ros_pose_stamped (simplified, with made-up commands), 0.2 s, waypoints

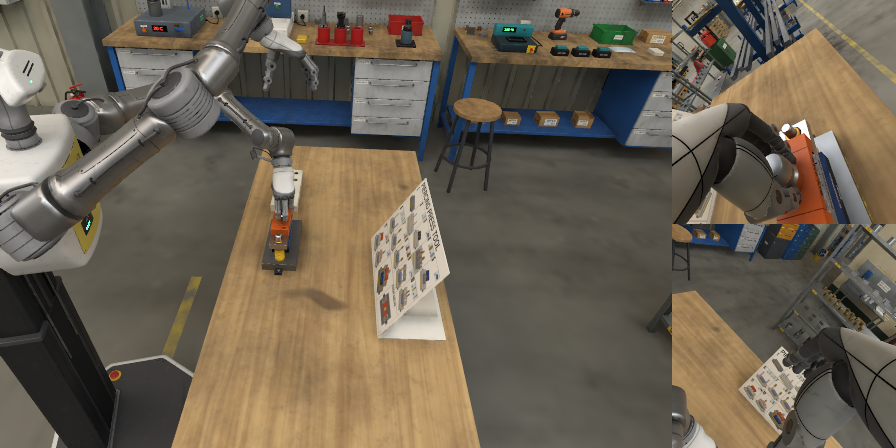R 658 129 573, 0 0 -100, 100 0 0, 104, tips 9 -10 133, 25 112 135, 7 113 135, -11 113 131. L 623 146 145, 1 0 -100, 4 100 0, 24, tips 15 -31 134, 26 -71 135, 7 -72 135, -11 -45 61. Base. Camera 495 -1002 1031, 20 75 -63, 97 -23 3
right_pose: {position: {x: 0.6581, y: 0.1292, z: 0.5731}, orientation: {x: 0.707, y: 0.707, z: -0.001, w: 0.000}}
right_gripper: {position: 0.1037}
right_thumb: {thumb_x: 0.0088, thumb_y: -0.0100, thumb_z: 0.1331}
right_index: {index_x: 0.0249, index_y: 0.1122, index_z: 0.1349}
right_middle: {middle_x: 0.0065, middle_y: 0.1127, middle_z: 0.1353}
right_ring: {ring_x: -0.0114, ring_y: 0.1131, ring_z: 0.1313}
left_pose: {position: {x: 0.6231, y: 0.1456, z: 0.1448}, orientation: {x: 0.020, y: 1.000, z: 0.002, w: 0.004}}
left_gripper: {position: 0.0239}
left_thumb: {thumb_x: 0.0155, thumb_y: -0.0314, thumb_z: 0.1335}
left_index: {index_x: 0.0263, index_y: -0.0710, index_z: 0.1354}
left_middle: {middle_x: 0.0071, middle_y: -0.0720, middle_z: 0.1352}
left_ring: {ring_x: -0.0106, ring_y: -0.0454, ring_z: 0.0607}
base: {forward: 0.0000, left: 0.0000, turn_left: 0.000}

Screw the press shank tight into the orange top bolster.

right_pose: {position: {x: 0.6590, y: 0.1297, z: 0.5726}, orientation: {x: 0.707, y: 0.707, z: -0.001, w: 0.000}}
right_thumb: {thumb_x: 0.0088, thumb_y: -0.0099, thumb_z: 0.1331}
left_pose: {position: {x: 0.6240, y: 0.1460, z: 0.1456}, orientation: {x: 0.255, y: 0.967, z: -0.001, w: 0.002}}
left_gripper: {position: 0.0093}
left_thumb: {thumb_x: 0.0155, thumb_y: -0.0474, thumb_z: 0.1285}
left_index: {index_x: 0.0247, index_y: -0.0624, index_z: 0.1330}
left_middle: {middle_x: 0.0067, middle_y: -0.0621, middle_z: 0.1318}
left_ring: {ring_x: -0.0106, ring_y: -0.0461, ring_z: 0.0605}
base: {forward: 0.0001, left: 0.0001, turn_left: 0.000}
